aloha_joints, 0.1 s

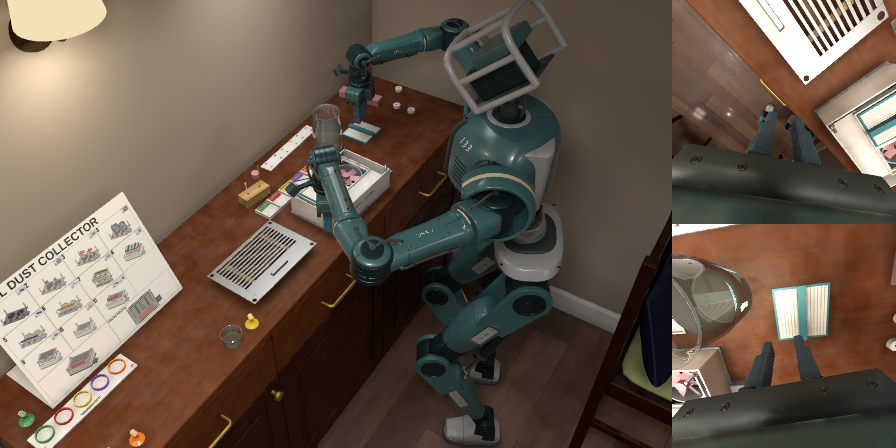R joints 96 70 -97 102 -88 89 -130, 440 -372 92, -1 0 -100, -31 -95 0, 28. L joints 88 40 -79 105 91 -99 75, 445 152 132, 0 0 -100, 17 -99 0, 22. Torso joints 376. Base. Camera 169 1394 1359, 15 -70 -70, -99 -17 -4
[1.532, 0.694, -1.382, 1.828, 1.580, -1.733, 1.302, 0.20, 1.677, 1.218, -1.688, 1.774, -1.533, 1.549, -2.275, 0.25, 0.376, 0.000, 0.000, 0.000]

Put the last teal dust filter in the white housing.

[1.532, 0.694, -1.382, 1.828, 1.580, -1.733, 1.302, 0.20, 1.632, 1.249, -1.700, 1.717, -1.561, 1.502, -2.269, 0.25, 0.376, 0.000, 0.000, -0.001]
